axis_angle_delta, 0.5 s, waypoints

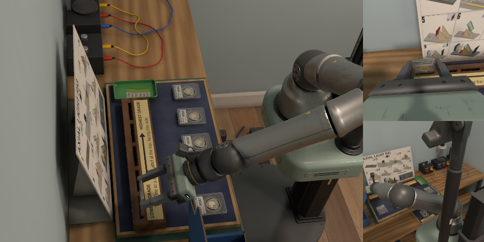R 554 320 942, 86 0 -50, 0 -100 0, 62. Camera 643 1015 2043, -15 -63 -76, -99 14 7

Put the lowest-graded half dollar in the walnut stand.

position: 0.1 -0.1 -0.5; gripper: 5.2
